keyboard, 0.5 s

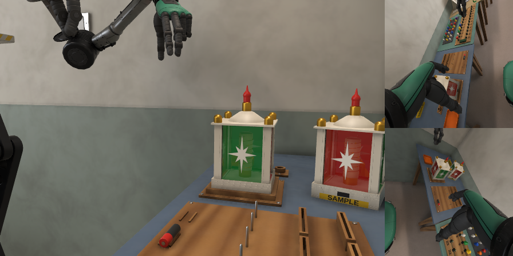R -205 -77 368, 0 100 1, 87 -1 49, 96, tips 15 -12 123, 23 106 124, 6 106 125, -10 40 66, -21 39 60. L -59 -82 737, 1 100 0, -33 0 94, 96, tips 15 12 123, 23 -106 124, 6 -106 125, -10 -40 66, -22 -39 60. Base. Camera 1028, 0 13 99, 100 0 0

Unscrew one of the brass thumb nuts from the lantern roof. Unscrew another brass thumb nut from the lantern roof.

B 34 44 0.7
